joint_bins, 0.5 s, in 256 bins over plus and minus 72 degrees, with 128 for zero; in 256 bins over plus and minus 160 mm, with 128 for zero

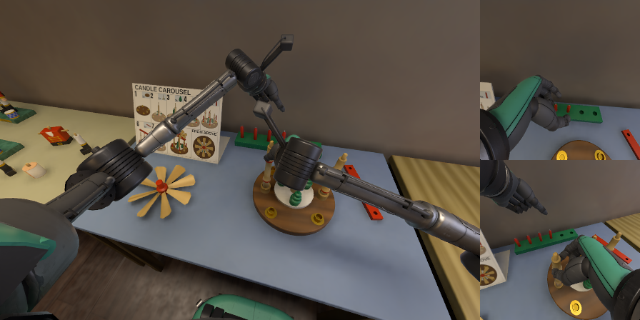R joints 63 27 -72 122 15 -95 126, 480 33 196, 36 49 -80, 81 -59 0, 5, tips 16 32 124, 16 60 125, 7 45 63, -10 43 56, -22 42 51. L joints 64 24 -46 87 34 -70 79, 662 39 251, 22 -56 -80, -93 -37 1, 28, tips 15 -17 124, 15 -77 125, 6 -43 74, -10 -40 66, -22 -39 60. Torso joints 265. Base. Head 15 41. Camera 125 21 540, 66 19 -72, 25 -97 -3

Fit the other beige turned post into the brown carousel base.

128 128 128 128 128 127 128 26 127 112 133 126 143 133 128 128 128 128 128 128 128 128 128 128 128 128 128 128 128 128 75 128 128 128 128 128 128 128 128 128 128 128 128 128 128 128 128 128 128 128 128 128
